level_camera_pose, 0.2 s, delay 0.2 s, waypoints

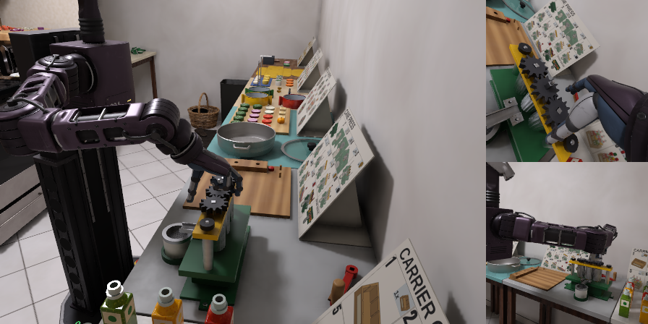R -54 369 614, 1 100 1, 93 -1 36, 81, tips 13 -10 103, 20 85 105, 5 90 105, -8 34 55, -18 33 50. Base. Camera 1408, 1 43 90, 100 -2 0
R487592404501600501593499536081t500500500i500500500m500500500r500500500l500500500 B500500500

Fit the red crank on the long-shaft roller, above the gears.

R487589403500600500593500536057t499518501i500490500m500484500
